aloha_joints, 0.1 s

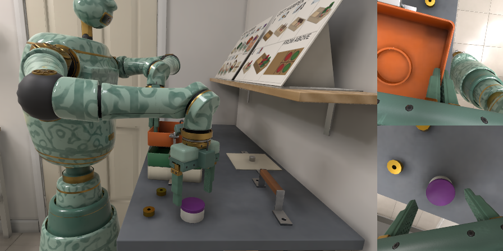R joints 74 61 -69 84 113 -108 -79, 510 -429 64, 0 0 -100, 72 70 0, 86. L joints 103 -8 -96 90 118 -83 30, 363 -167 136, 0 -23 -97, -100 3 -1, 3. Torso joints 324. Base. Camera 511 -920 335, -4 97 -22, 100 5 4
[1.804, -0.144, -1.682, 1.568, 2.052, -1.442, 0.525, 0.03, 1.290, 1.071, -1.204, 1.463, 1.981, -1.888, -1.381, 0.78, 0.324, 0.000, 0.000, 0.000]

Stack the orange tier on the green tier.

[1.795, -0.146, -1.691, 1.570, 2.030, -1.433, 0.528, 0.00, 1.290, 1.072, -1.204, 1.464, 1.981, -1.888, -1.381, 0.78, 0.324, 0.000, 0.000, 0.000]
